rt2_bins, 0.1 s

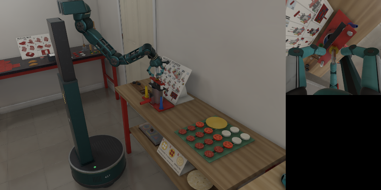R 477 -353 228, 4 -1 -100, -99 -14 -3, 43, tips 0 -30 137, 26 15 136, -26 15 137. Base. Camera -345 -1714 906, 40 79 -46, 88 -48 -5

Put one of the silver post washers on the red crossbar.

0 128 129 141 128 128 128 181 128 128 128 128 128 128 128 128 128 128 128 128
